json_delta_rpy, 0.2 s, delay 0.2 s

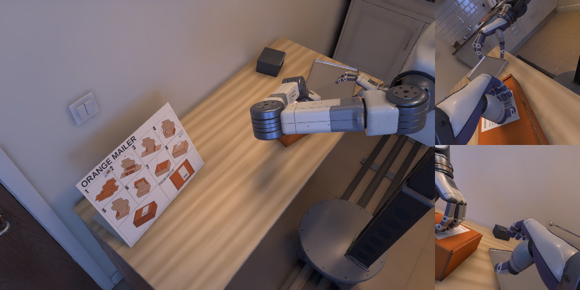R 322 -196 124, 69 18 -70, 73 -15 67, 73, tips 15 2 124, 21 91 125, 4 91 125, -12 92 121, -28 93 108. L 371 -6 94, -7 0 -100, 24 97 -2, 23, tips 15 -28 124, 21 -66 126, 4 -66 125, -13 -67 121, -28 -68 109. Base. Camera 52 971 1103, 40 -48 -78, -77 -64 0

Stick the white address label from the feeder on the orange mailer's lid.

{"left": {"position": {"x": 0.5, "y": -0.4, "z": -1.5}, "middle": {"middle_x": 0.2, "middle_y": -1.0, "middle_z": 0.1}}}
